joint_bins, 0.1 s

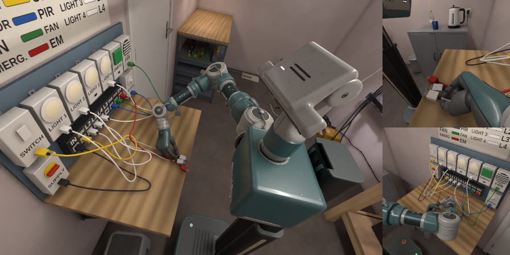R joints 90 67 -122 102 -41 67 120, 320 -204 16, -62 7 -78, 12 99 0, 0, tips 15 36 124, 16 57 126, 6 43 74, -10 40 66, -21 39 60. Torso joints 700. Base. Camera 253 312 738, 3 -71 -71, -97 -19 15

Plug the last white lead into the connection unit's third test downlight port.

128 128 128 128 128 128 128 0 128 129 128 128 127 128 128 128 128 128 128 128 128 128 128 128 128 128 128
